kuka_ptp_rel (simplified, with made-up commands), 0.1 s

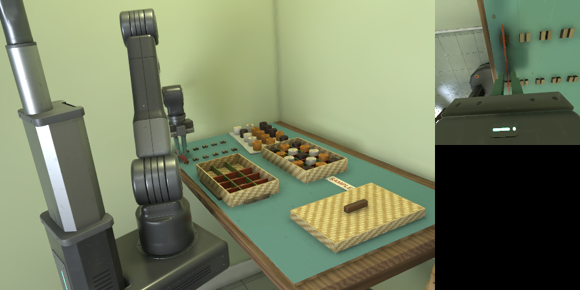R joints -57 41 86 0 54 -16, 389 386 47, 0 0 -100, 96 -29 0, 14. Torso joints 427. Base. Camera -353 -773 554, 59 74 -34, 75 -65 -10

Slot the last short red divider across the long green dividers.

PTP_REL {A1 -0.22, A2 0.95, A3 -0.60, A4 0.00, A5 -0.36, A6 0.21}
